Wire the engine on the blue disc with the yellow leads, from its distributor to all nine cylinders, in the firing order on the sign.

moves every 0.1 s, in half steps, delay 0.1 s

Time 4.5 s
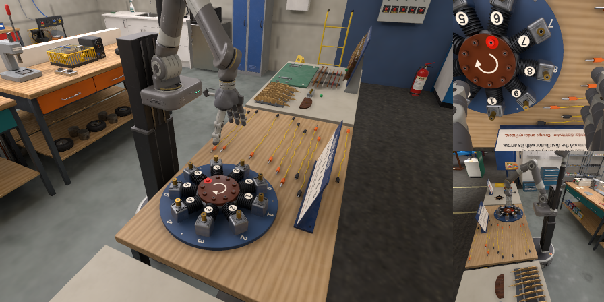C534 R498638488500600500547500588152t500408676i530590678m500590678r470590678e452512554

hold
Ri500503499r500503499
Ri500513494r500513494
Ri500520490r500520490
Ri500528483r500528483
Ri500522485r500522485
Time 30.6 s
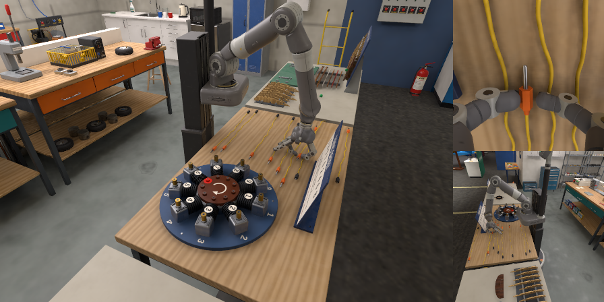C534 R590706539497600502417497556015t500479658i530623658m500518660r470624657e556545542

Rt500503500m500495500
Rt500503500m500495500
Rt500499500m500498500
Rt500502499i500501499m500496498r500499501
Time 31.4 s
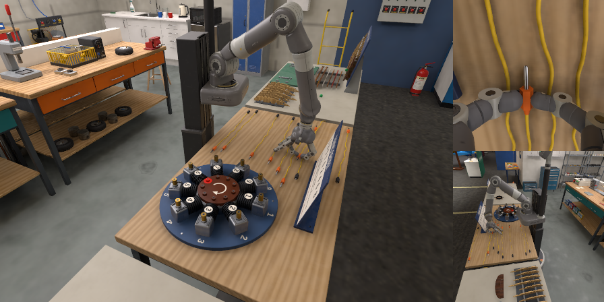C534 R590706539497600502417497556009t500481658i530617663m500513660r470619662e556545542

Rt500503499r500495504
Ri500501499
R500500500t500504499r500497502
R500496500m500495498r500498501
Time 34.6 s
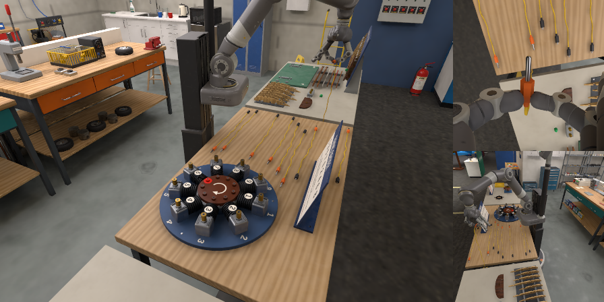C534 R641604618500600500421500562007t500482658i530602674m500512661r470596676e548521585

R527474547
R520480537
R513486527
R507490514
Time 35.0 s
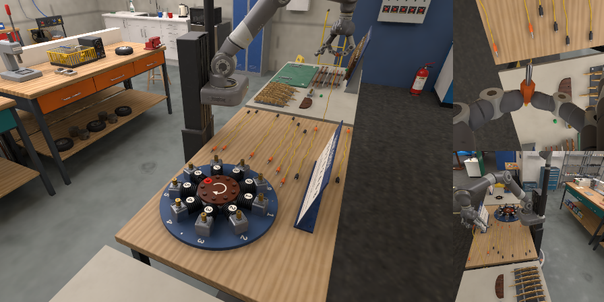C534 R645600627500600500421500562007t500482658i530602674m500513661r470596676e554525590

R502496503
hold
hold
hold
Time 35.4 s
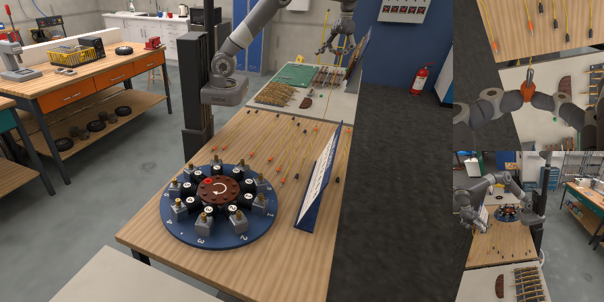C534 R646599627500600500421500562007t500482658i530602674m500512661r470596676e554525590

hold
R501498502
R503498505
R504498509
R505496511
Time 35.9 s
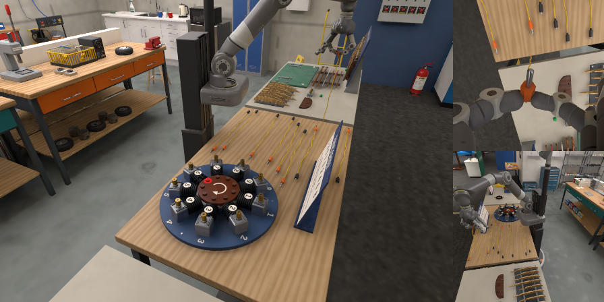C534 R646599628500600500421500562007t500482658i530602674m500512661r470596676e555526591

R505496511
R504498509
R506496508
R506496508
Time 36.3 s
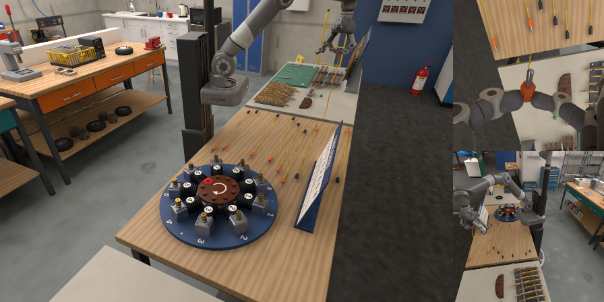C534 R648599631500600500421500562007t500482658i530602674m500512661r470596676e556527592

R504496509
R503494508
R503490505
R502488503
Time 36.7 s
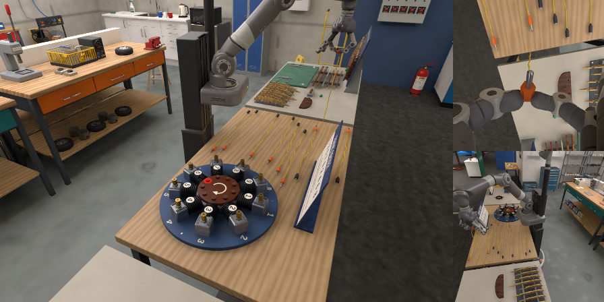C534 R648597632500600500421500562007t500482658i530602674m500512661r470596676e557528593

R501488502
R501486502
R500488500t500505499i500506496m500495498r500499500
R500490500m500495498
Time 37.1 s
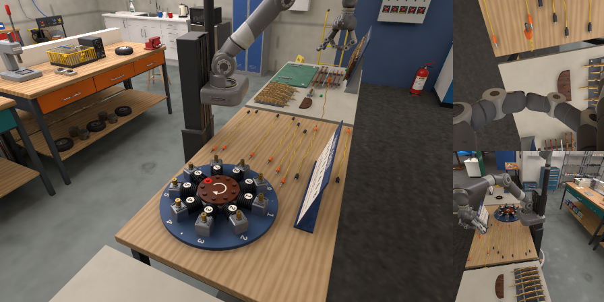C534 R649595633500600500421500561000t500486656i530602674m500505657r470595676e558529594

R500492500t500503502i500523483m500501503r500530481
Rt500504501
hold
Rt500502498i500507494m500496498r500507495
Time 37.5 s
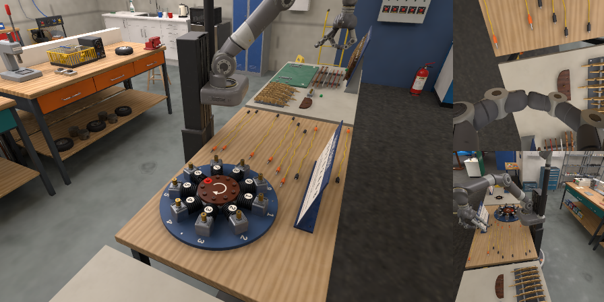C534 R649594633500600500421500562000t500488659i530622659m500508660r470622659e558529594

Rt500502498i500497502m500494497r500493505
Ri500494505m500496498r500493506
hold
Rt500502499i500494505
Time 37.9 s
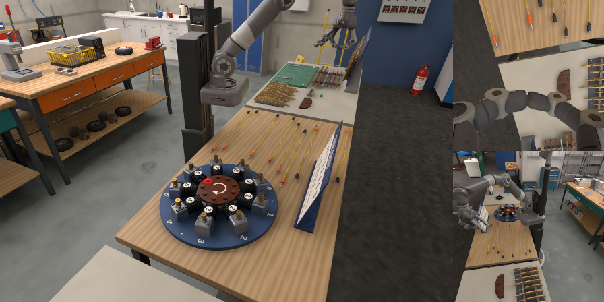C534 R649594633500600500421500562000t500488658i530619662m500507660r470614666e558529594

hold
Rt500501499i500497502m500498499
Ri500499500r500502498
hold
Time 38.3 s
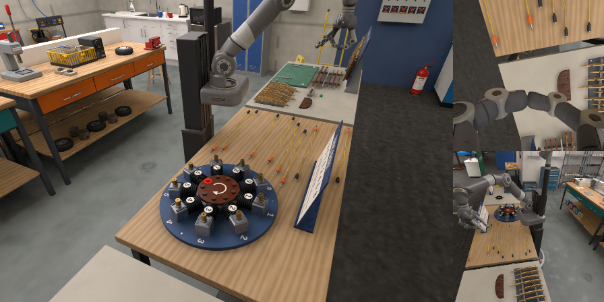C534 R649594633500600500421500562000t500487658i530614666m500507660r470614666e558529594

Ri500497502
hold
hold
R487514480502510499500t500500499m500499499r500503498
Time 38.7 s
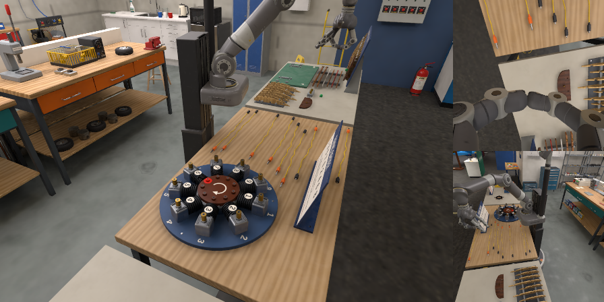C534 R649594633500600500421500562000t500487658i530611667m500507660r470611668e558529594

R472530458502520499500t500496499i500504497m500505500
R459542438503528498500t500490499i500511492m500513500r500512491
R452552428503534498500t500488500i500513490m500516500r500509492
R450556425503536498500r500506495
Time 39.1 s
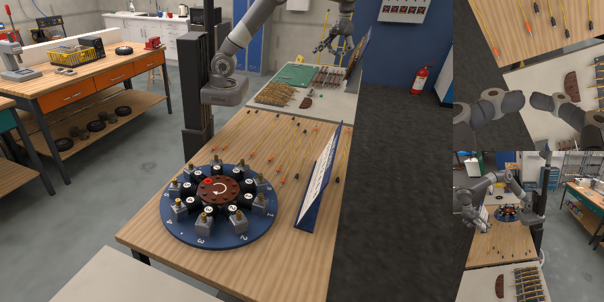C534 R641603621502600502435500576014t500480657i530621661m500517660r470618663e547521587

R452556424502536496500i500504496r500505496
R451556422502534496500t500498500m500502500r500503497
R449556423502534496500i500501499r500505496
R450556425502536496500m500499500r500504496
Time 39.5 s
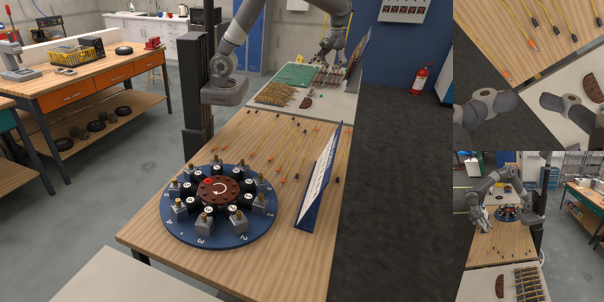C534 R630616604506600503459500591026t500475657i530621660m500523660r470621660e535514582

R452556424501536497500t500501500
R452556424501536497500i500504497
R452556424501536497500
R451554422501534497500i500501498
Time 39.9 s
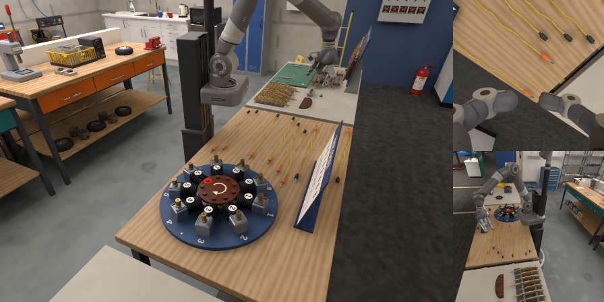C534 R619629587509600501486500599024t500475657i530624657m500523660r470624657e527511580

R450554425499534496500
R450556425499536496500
R453554426499534496500i500501500
R461546437499528496500i500500501
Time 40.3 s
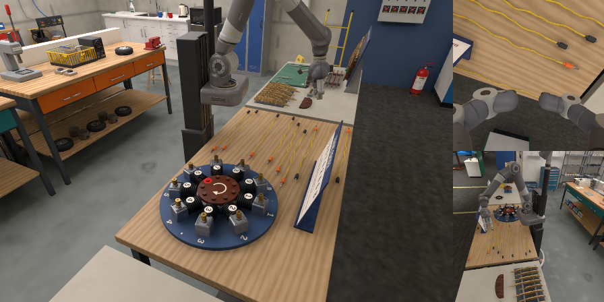C534 R609641570513599499513500599024t500475657i530625656m500522660r470624657e524510578

R469536453499522498500i500500501
R482518473497512499500
hold
R500500500500500500500i500501499
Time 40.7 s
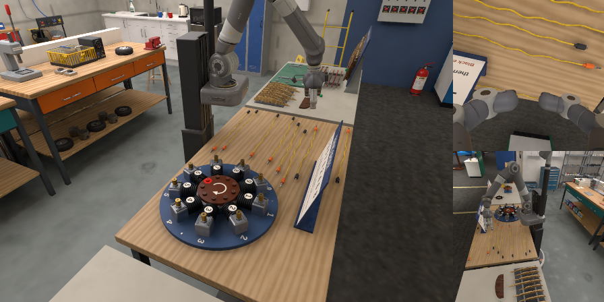C534 R604646563514599497523500597024t500475657i530624658m500522660r470624657e523510577

hold
hold
E501500
E509500
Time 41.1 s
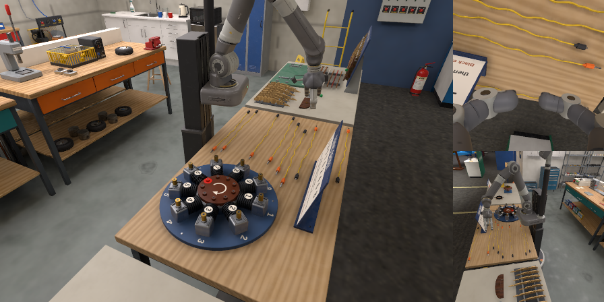C534 R604646563514599497523500597024t500475657i530623658m500522660r470624657e524510577

E525500
E546499
E568498
E590497
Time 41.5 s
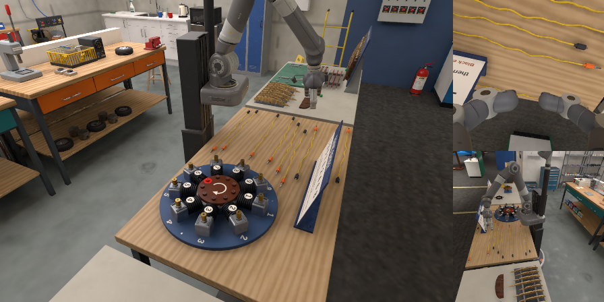C534 R604646563514599497523500597024t500475657i530623658m500522660r470624657e524510577

E611496
E630495
E647494
E660494
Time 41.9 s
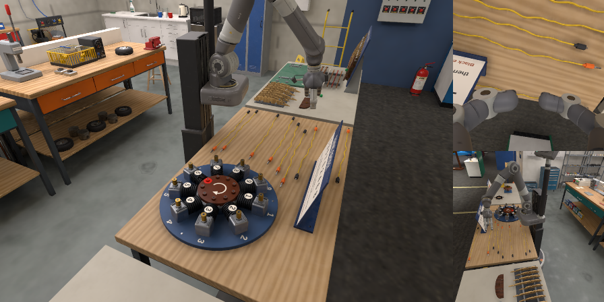C534 R604646563514599497523500597024t500475657i530623658m500522660r470624657e524510577

E670494
E677494
E681494
E682494
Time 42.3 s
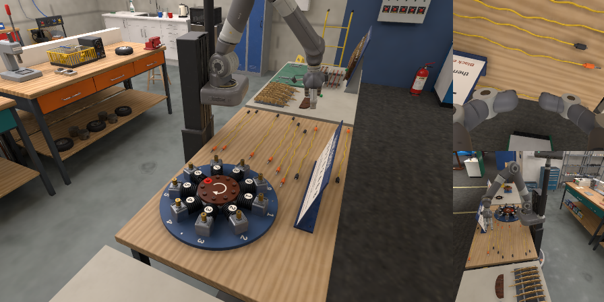C534 R604646563514599497523500597024t500475657i530623658m500522660r470624657e524510577

E679494
E673494
E663494
E650494
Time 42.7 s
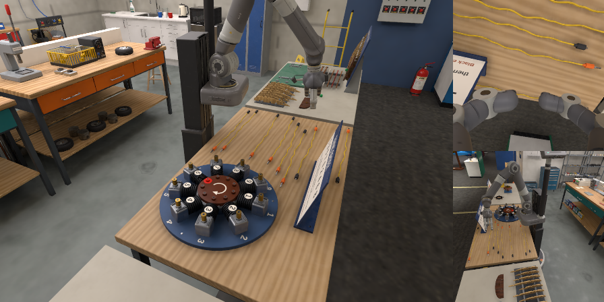C534 R604646563514599497523500597024t500475657i530623658m500522660r470624657e524510577

E634495
E616496
E596497
E574498
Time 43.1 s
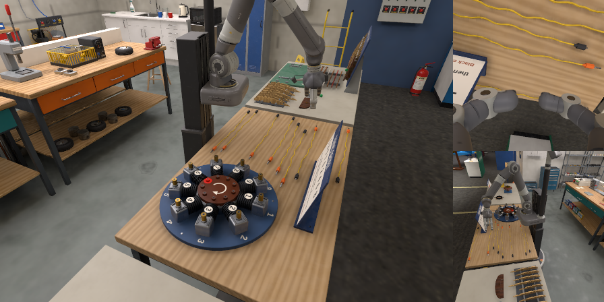C534 R604646563514599497523500597024t500475657i530623658m500522660r470624657e524510577

E550498
hold
hold
hold
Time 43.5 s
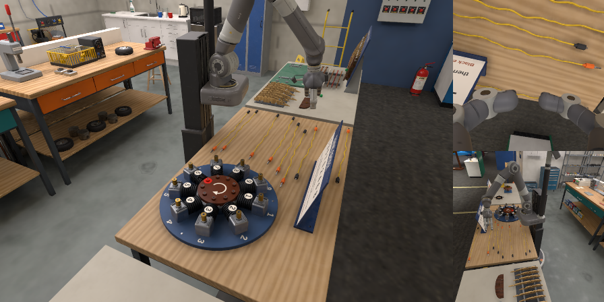C534 R604646563514599497523500597024t500475657i530623658m500522660r470624657e524510577

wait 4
E499500
E488499
E469498
E445496
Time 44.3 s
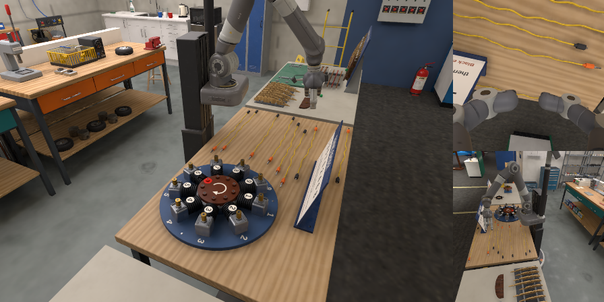C534 R604646563514599497523500597024t500475657i530623658m500522660r470624657e524510577

E421494
E398492
E377490
E359488
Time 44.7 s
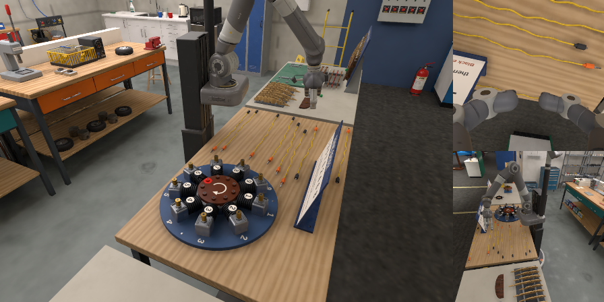C534 R604646563514599497523500597024t500475657i530623658m500522660r470624657e524510577

E344487
E333487
E325486
E322486
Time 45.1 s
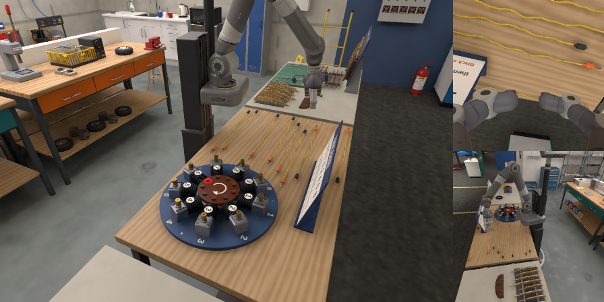C534 R604646563514599497523500597024t500475657i530623658m500522660r470624657e524510577

E323486
E329486
E337487
E350488
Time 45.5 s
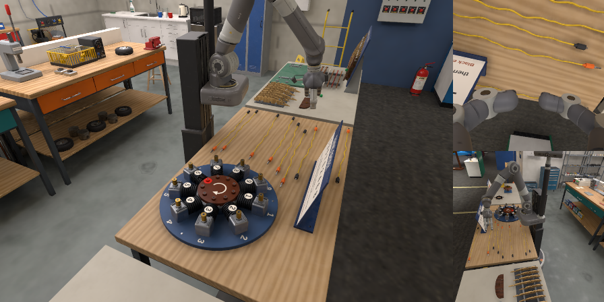C534 R604646563514599497523500597024t500475657i530623658m500522660r470624657e524510577

E367489
E387491
E408493
E433495
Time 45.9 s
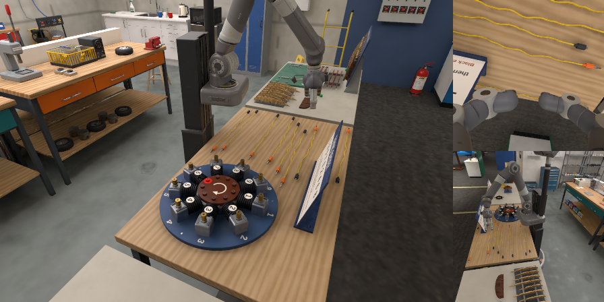C534 R604646563514599497523500597024t500475657i530623658m500522660r470624657e524510577

E459497
hold
hold
hold
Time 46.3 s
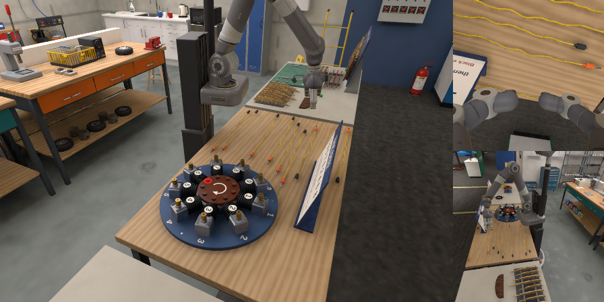C534 R604646563514599497523500597024t500475657i530623658m500522660r470624657e524510577

hold
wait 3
B498500501
B493500502
B486500504
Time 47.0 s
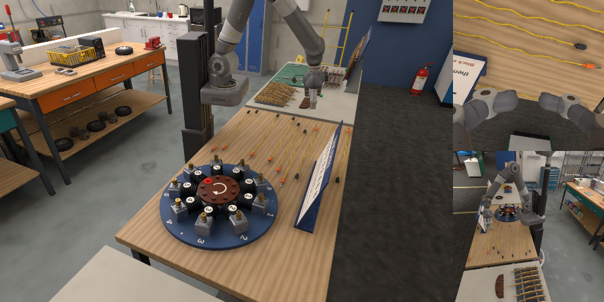C534 R604646564513599497523500597024t500475657i530623658m500522660r470624657e522510577

B480500506
B474500508
B468500510
B462500511
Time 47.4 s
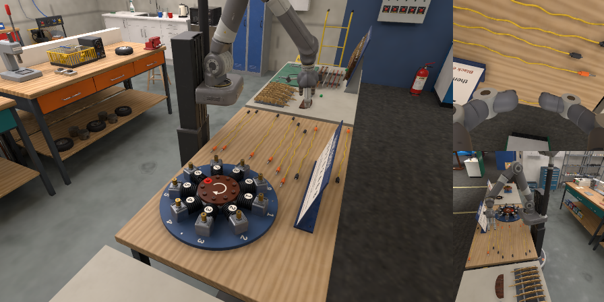C534 R595646568513599497521500598024t500475657i530623658m500522660r470624657e512510580

B457499513
R498498500 B452499515
B447499514
B442499515
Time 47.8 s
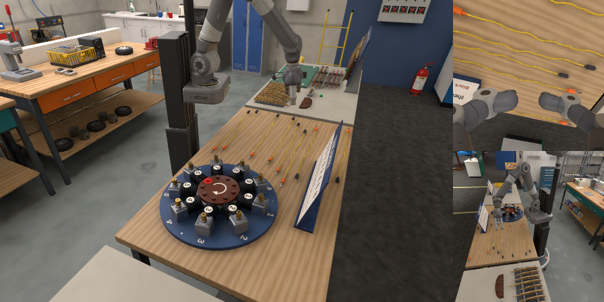C534 R576646578514599498517500599024t500475657i530623658m500522660r470624657e492510587

B439499517
B436499518
B434499518
B432499519
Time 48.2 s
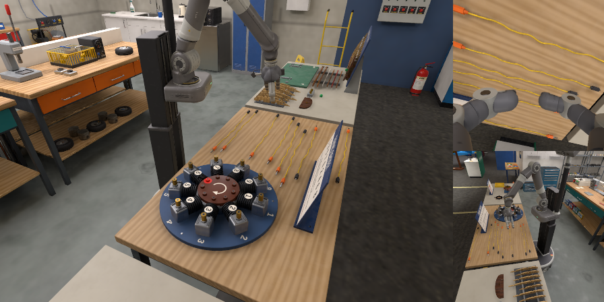C534 R550646589514599499512500599024t500475657i530623658m500522660r470624657e465510593

B430499520
B429499521
B428498521
R500500500 B428498521
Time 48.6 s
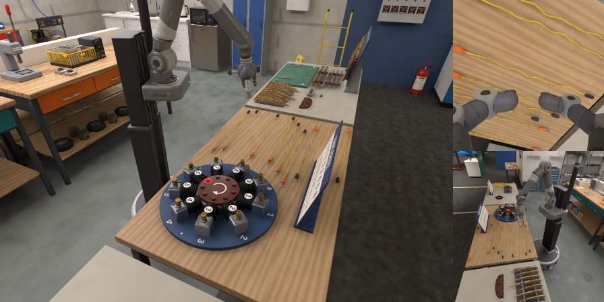C534 R519646600514599499506500600024t500475657i530623658m500522660r470624657e434510599

B430499519
B432499518
B433499520
B435499519
